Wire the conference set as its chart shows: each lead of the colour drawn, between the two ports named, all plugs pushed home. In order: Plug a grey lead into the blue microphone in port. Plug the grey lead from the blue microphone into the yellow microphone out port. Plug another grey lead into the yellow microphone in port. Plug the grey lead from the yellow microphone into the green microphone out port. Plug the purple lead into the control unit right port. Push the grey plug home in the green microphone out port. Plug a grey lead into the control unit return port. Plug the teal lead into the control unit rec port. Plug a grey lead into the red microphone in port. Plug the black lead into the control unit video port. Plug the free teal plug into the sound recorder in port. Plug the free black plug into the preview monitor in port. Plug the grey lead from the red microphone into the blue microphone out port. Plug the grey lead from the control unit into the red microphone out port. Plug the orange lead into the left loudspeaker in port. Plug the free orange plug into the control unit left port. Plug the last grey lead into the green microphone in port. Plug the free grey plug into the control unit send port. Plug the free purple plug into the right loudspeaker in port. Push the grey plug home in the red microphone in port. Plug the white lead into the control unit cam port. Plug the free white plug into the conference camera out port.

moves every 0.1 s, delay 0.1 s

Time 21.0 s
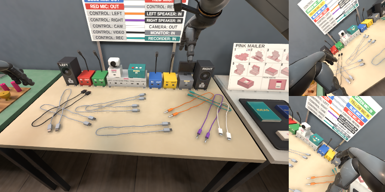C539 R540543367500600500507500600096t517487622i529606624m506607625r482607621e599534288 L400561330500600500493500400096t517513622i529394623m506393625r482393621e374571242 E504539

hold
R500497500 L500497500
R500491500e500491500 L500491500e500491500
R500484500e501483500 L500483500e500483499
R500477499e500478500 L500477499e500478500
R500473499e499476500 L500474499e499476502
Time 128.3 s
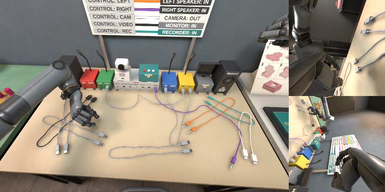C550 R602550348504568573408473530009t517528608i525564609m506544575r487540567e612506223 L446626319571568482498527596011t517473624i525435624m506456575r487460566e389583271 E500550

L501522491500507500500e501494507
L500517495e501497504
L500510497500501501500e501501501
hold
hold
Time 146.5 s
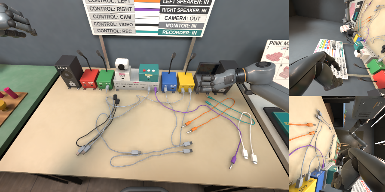C550 R569608362447555565419490442010t517528608i526565609m506544575r487540567e621569262 L402549361505568573405527482011t516473624i525435625m506457575r487460567e381579259 E500550

R511505511503504499500e483536502
R518512508500507499500e483534499
R523518505497509500500e482532497
R527523502495511501500e482530495
R528529497493512501500e482528493
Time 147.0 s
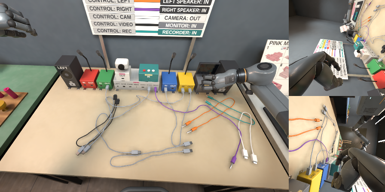C550 R576613367453554570414493449010t517528608i526565609m506544575r487540567e612588262 L402549361505568573405527482011t516473624i525435625m506457575r487460567e381579259 E500550

R526532492492511501500e482525492
R524533489492510502500e484522492
R521533487491510502500e485519492
R516529487491508502500e487515493 L500500500
R512524488492506502500e490511494
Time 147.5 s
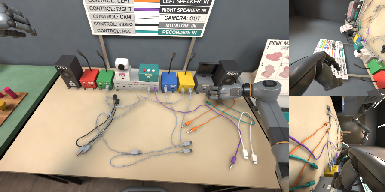C550 R589630363465563570407483468010t517528608i526565609m506544575r487540567e602601258 L402549361505568573405527482011t516473624i525435625m506457575r487460567e381579259 E500550

R508518490495505502500e493508495
R505511494497503501500e496504497
hold
R500501500
hold
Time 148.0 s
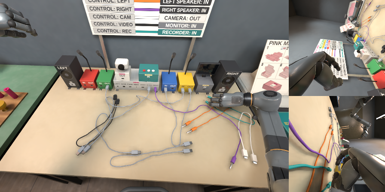C550 R594639358468568566405478477010t517528608i526565609m506544575r487540567e599605256 L402549361505568573405526482011t516473624i525435625m506457575r487460567e381579259 E500550

hold
R497505502
R494510505500499500500
R493512506
R494512505500499500500
R496511503
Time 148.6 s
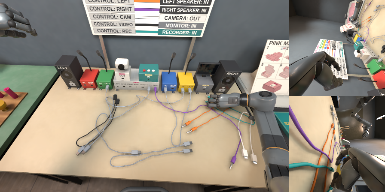C550 R592643360467568566405478476010t517528608i526565609m506544575r487540567e597605258 L402549361505568573405527482011t516473624i525435625m506457575r487460567e381579259 E500550

R499510501
R500507500
R500505500
Rt501499500
hold
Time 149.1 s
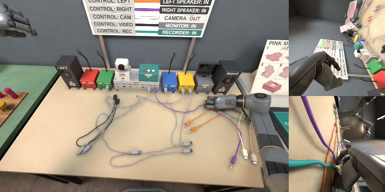C550 R591646361467567566406478475009t516529608i526565609m506544575r487540567e597605261 L402549361505568573405527482011t516473624i525435625m506457575r487460567e381579259 E500550

Rt501502500i500497500
Rt501504500i499495500
hold
R500504500i500501500
hold
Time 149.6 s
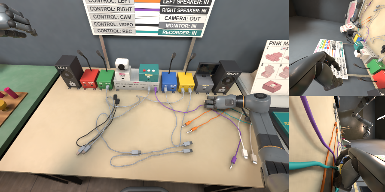C550 R591646361467568566406478475005t517532607i525563609m506544575r487540567e597605261 L402550361505568573405527482011t516473624i525435625m506457575r487460567e381579259 E500550

Rt500501500
Rt500497500i500499500
Rt501499500i500496499m500500499r500500499
Rt501502499i500494498m500500497r500500497
Rt501504499i499494498
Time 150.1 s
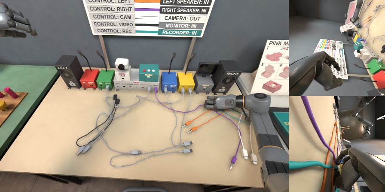C550 R591646361467568566406478475005t517532607i525563608m506544574r487540566e597605261 L402549361505568573405527482011t516473624i525435625m506457575r487460567e381579259 E500550

Ri500494499m500500497r500500497
Rm500500497r500500497
Rt500502499m500500497r500500497
R502501500t500502499i499495498m500500497r500500497
R502497500t500503499m500500497r500500497
